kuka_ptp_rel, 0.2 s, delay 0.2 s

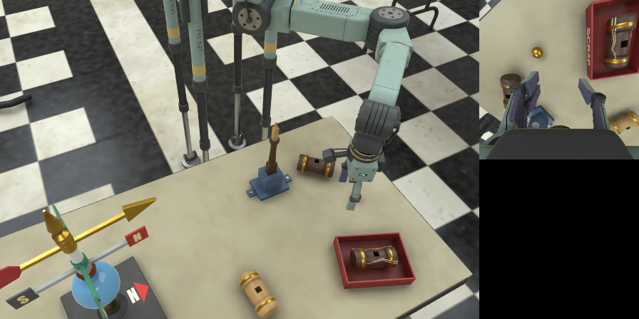R joints -44 95 86 94 86 93 73, 767 -30 849, 1 0 -100, 84 -55 1, 70. Torso joints 618. Base. Camera 1127 -529 1657, -55 30 -78, 46 89 1

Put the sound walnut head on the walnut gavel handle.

PTP_REL {A1 -5.59, A2 -0.10, A3 -0.88, A4 10.44, A5 -1.26, A6 0.09, A7 -1.69}
GRIP(74.3)
